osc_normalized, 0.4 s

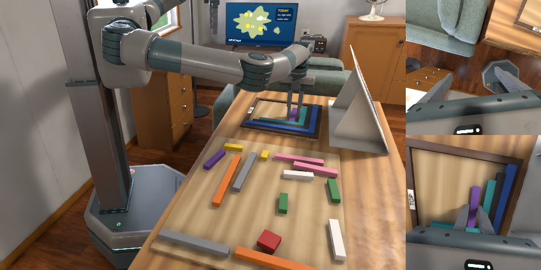R 714 -127 32, 2 -1 -100, 90 -44 2, 26. L 433 361 293, 0 0 -100, 0 -100 0, 128. Base. Camera 276 -1203 595, 5 86 -51, 100 -7 -3

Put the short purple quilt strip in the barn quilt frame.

[0.017, -0.019, 0.027, -0.144, -0.289, -0.004, 0.59, -0.002, 0.000, 0.001, 0.000, 0.000, 0.000, -1.00, 0.000, 0.000, 0.000]
